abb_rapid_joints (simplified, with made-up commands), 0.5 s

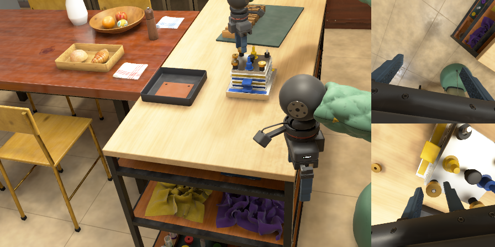R joints 119 54 -110 108 -74 88 -149, 730 -294 146, 0 0 -100, -34 94 0, 40. L joints 142 69 -126 98 108 -100 25, 692 559 262, 0 0 -100, 0 -100 0, 110. Torso joints 460. Base. Camera 858 1207 927, 8 -80 -60, -99 0 -13
T_ROB_R: MoveAbsJ [118.6,54.2,-110.1,108.3,-73.7,88.1,-148.8], v10, fine, tool0;
T_ROB_R: g_MoveTo 39.9;
T_ROB_L: MoveAbsJ [141.8,68.7,-126.1,98.2,108.4,-100.3,25.5], v10, fine, tool0;
T_ROB_L: g_MoveTo 110.0;
Set_torso [460.2];
Set_base [0.0,0.0,0.0];

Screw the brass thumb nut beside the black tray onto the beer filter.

T_ROB_R: MoveAbsJ [118.6,54.0,-110.1,108.1,-73.7,88.3,-148.8], v10, fine, tool0;
T_ROB_R: g_MoveTo 0.0;
T_ROB_L: MoveAbsJ [141.7,68.7,-126.1,98.1,108.4,-100.2,25.4], v10, fine, tool0;
